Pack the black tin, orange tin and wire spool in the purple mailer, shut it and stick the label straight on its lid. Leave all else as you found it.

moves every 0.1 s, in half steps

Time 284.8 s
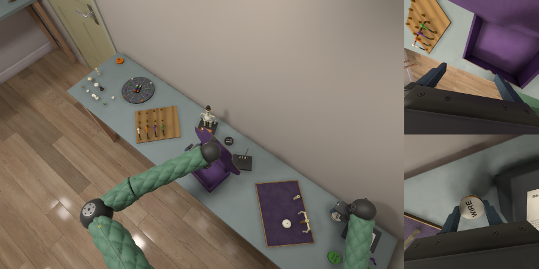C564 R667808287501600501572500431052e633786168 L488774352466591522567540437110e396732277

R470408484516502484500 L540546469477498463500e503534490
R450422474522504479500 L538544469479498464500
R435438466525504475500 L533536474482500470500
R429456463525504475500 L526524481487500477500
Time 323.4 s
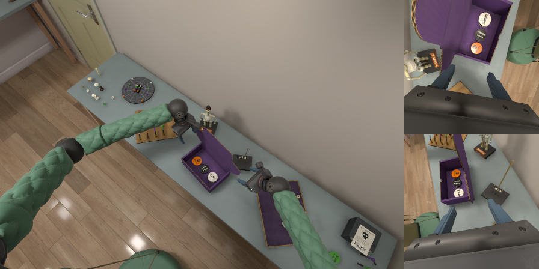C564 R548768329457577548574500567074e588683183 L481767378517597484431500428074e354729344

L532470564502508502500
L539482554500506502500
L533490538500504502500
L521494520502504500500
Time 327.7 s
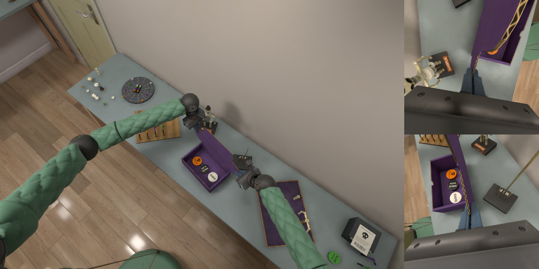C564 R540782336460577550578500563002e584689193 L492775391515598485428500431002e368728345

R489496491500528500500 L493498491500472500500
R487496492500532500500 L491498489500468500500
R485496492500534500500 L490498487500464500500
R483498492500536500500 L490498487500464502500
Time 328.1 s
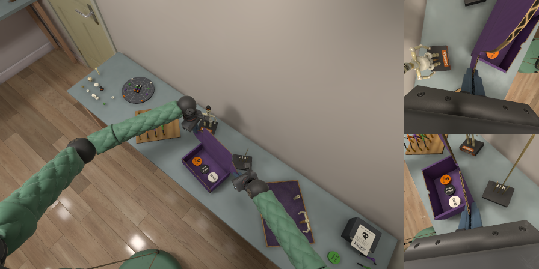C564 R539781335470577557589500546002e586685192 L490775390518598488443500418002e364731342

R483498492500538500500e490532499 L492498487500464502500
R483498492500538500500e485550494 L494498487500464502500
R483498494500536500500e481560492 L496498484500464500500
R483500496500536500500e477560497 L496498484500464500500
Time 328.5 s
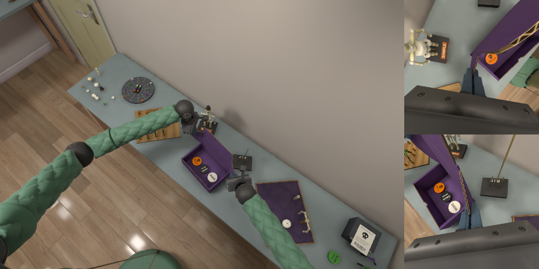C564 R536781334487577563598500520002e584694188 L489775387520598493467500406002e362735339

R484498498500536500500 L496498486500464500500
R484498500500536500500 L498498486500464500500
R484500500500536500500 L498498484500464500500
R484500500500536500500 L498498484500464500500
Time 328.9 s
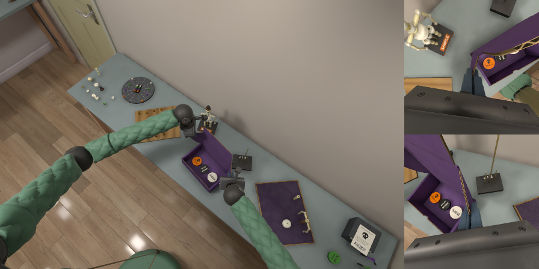C564 R532781333507577564599500489002e578706187 L488775384521598500498500400002e360738336

R484498502500536500500 L500498484500464500500
R484498502500536500500 L502498484500464500500
R484498502500536500500e470538532 L502498486500464500500
R486498504500534500500e468534536 L502498486500466500500
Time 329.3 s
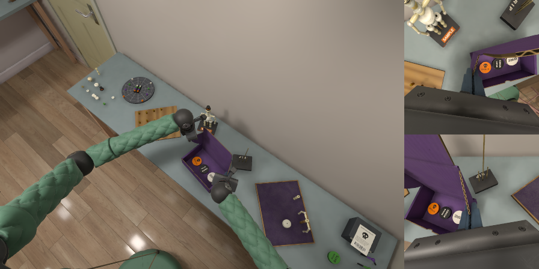C564 R530781334523577560594500465002e572716191 L488775381520598505522500402002e361742332

R486498504500534502500e467534538 L504498485500466500500
R487498506500536502500e465534541 L506498485500464500500
R487500506500536500500e463532543 L506498485500464500500
R487500506502536500500e461532543 L504498485502466498500
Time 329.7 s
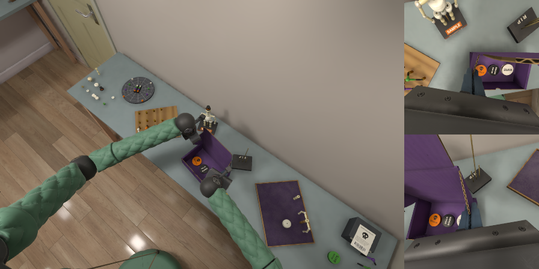C564 R527781336540576551579500438002e565723198 L490775378517598511551500414002e364746328

R486500504504532498500 L504500485503468496500
R484502500507528493500 L500502482507470491500
R484506498513524488500 L496506480510476485500
R485510492518516484500 L487510479516486480500
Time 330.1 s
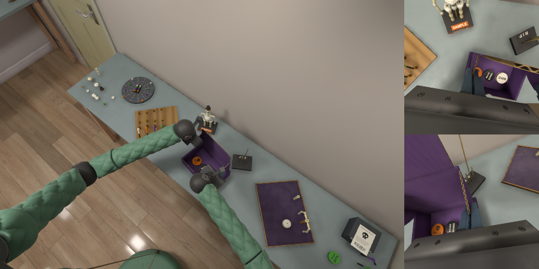C564 R524782337555571545563500423002e558730204 L490776375521596519568500427002e362752322

R484514488520506479500e478522503 L483514480519492475500
R486516486521500475500e484518500 L481518480523498473500
R486518484523498473500e486518498 L479520480525504473500
R490518483521492473500 L480522484527510476500
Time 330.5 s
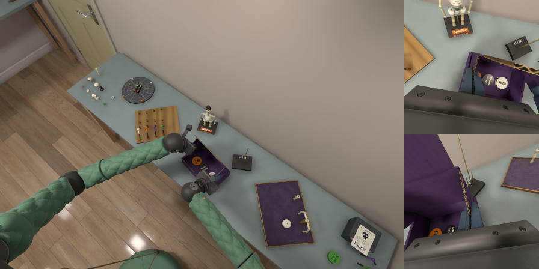C564 R521786334567551554562502422002e555734202 L485780372538586535570498428002e347757313

R494516487517488474500 L483518490526512481500
R497514488511490478500 L487516492520512485500
R497506490506492487500 L491508493513508490500
R499502494503496494500 L496504497507504495500
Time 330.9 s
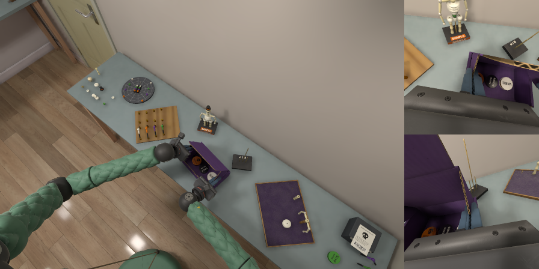C564 R519789332569535564568498427002e554736200 L482783370550575543564502423002e336759307

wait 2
L499498496500500500500
hold
R501498496
hold
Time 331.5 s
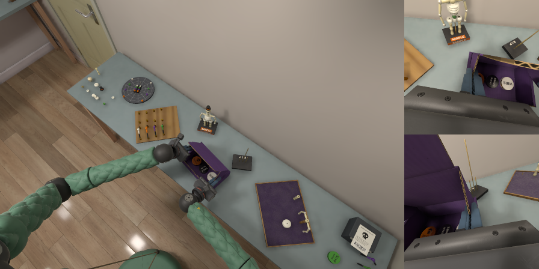C564 R520789332569534564569498427002e554736200 L482783370551574544563502422002e335759307

L502498498
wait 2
L500498498500500500540
L500498498500500500540
L500498498500500500540
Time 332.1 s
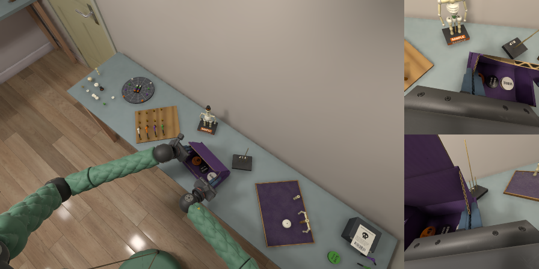C564 R520789332569534564569498427002e554736200 L482783370551574543563502422008e335759307

L500498498500500500540
L501496496500500500538
hold
hold
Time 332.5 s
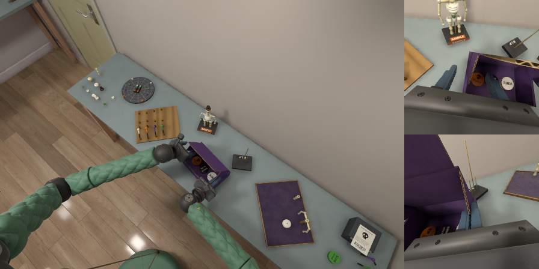C564 R520789332569534564569498427002e554736200 L482784370551574543563502422067e335759307

L500496498
L498494498
L493484491
L486472482500502502500
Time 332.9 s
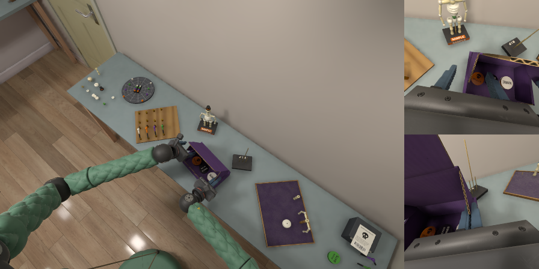C564 R520789332569534564569498427002e554736200 L481782369551574543563502422067e334758307

L478456471501506504500
L475442463501514508500
L481438460502522512500
L491438459502530516500
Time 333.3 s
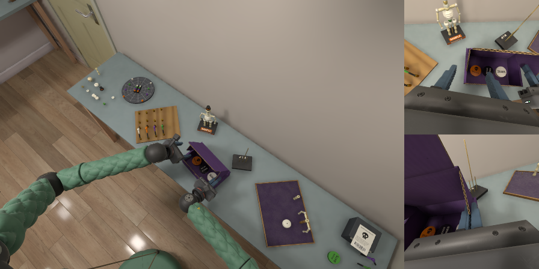C564 R520789332569534564568497427002e554736200 L476770362551578538552507415067e328753312

L495440458502532518500
L495440458503534520500
L495440458503534520500
L495444462503534520500
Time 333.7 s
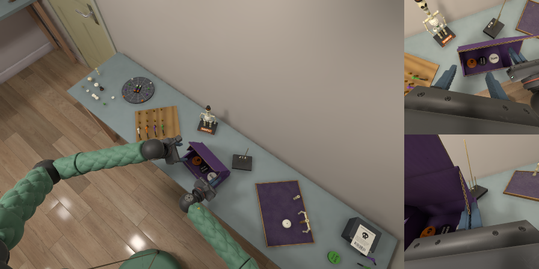C564 R520789332569534564568497427002e554736200 L475758353547584527528515405067e328744323

L504450469503534520500
L513456478502534518500
L527466487502534518500
L536472495503534520500
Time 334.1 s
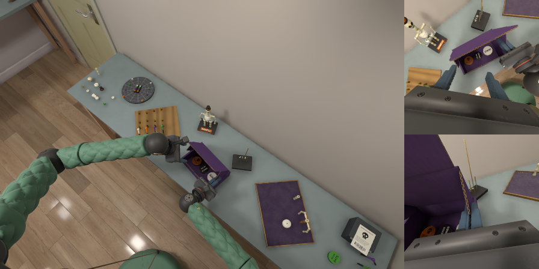C564 R520789332569534564568497427002e554736200 L478750350542589519504519402067e334736333

L538476501503534520500
L539478503502534518500
L539484503502534518500
L541492505503532520500
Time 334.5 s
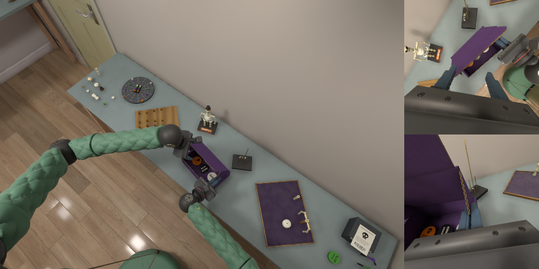C564 R520789332569534564568497427002e554736200 L486747351533594511476519405067e348730341

L543496507503532520500
L545498506502534518500
L543502509502534518500
L541508509504532518500
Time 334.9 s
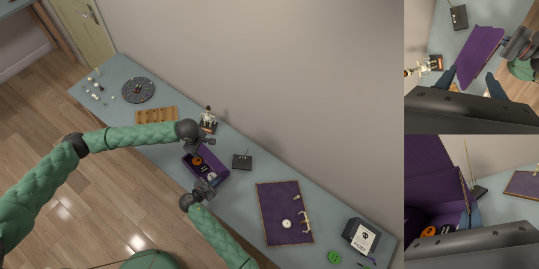C564 R520789332569534564568497427002e554736200 L496747353521598506450515415067e362725347

L544518511504534518500
L542528511504532518500
L533532504504528516500
L518534496503522512500
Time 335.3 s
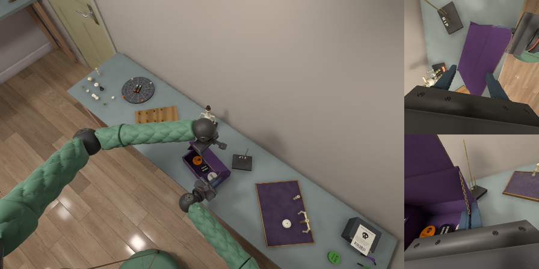C564 R520789332569534563568497427002e554736200 L505754355508600505428509431067e375721349

L500536486504514503500
L481530478
L475532477505502495500
L477540481505500493500
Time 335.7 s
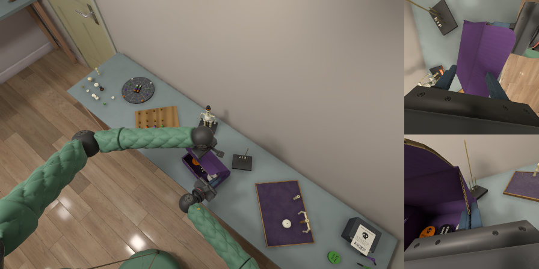C564 R520790332569533564569497427002e554736200 L502760352508599507425511435067e373723348

L486548488505500493500
L495550495507498493500
L507548505507498493500
L518544514507500493500
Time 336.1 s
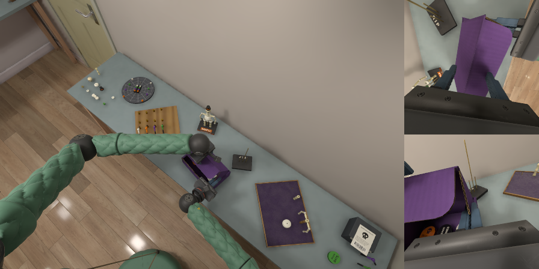C564 R520789332569534564568497427002e554736200 L502771352513599512426517435068e369727345

L527536521507500491500
L532526526507500491500
L529516525507500493500
L523510519
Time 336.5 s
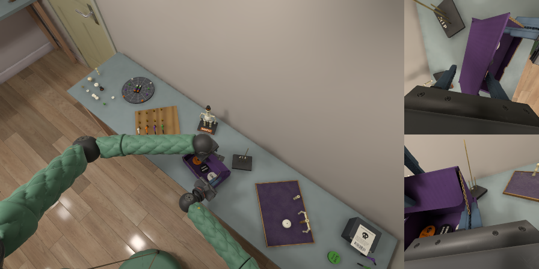C564 R520789332569534563568497427002e554736200 L508776357517597515426522436068e372728344

R498500496504498498500 L504508503502498498500
R495502495507498495500 L486510488498498502500
R495506495511498491500e493504505 L470514473495498507500
R493510493515498488500 L466514468493498509500
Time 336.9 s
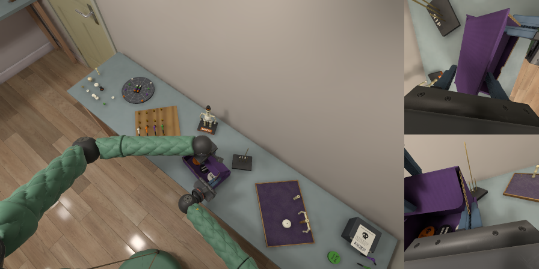C564 R520790332571528565568497427002e553736200 L505780354513598512426518435068e371729343

R495508493513498488500 L470512473493500507500
R495506495509498491500 L479508480495500505500
L491502489
R499500496
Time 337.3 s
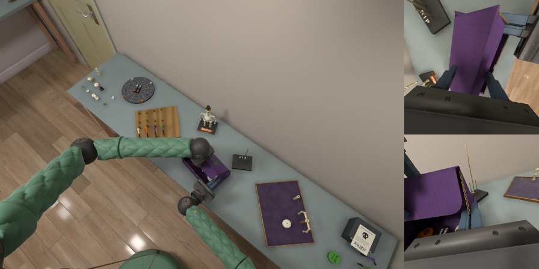C564 R519792331572521566568497427002e551738200 L501782351510599509425514435068e369730343

hold
hold
R499498496502498500512 L499496496500500500478
hold
hold
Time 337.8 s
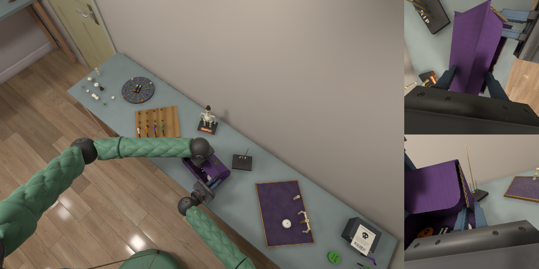C564 R519792331572521567568497427014e552738200 L501781351510599509425514435068e369730343

hold
R500496498500500500500 L500500498
hold
R495496495
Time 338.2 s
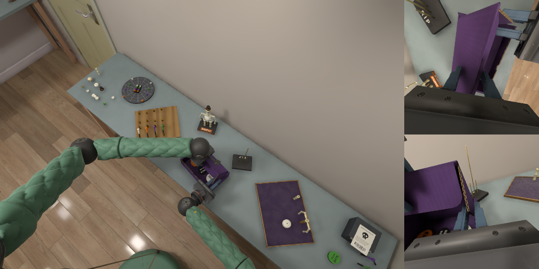C564 R519792331572521567568497427014e552738200 L501781351511599509425514435046e369730343

R488494487
R477490475e500502498
R463486460e499504494
R457478447e500506484 L499502496502500498500
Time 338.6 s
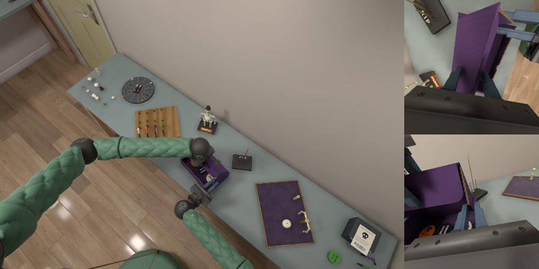C564 R514790326572521567569497427014e552739198 L501781351511599509425514435046e369730343

R460468435e507504473 L497504494505500495500
R481460428e522494463 L493510491511500489500
R511452424500500498500e538480449 L490518487516500482500
R545448426496498497500e555460437 L488524487520500479500
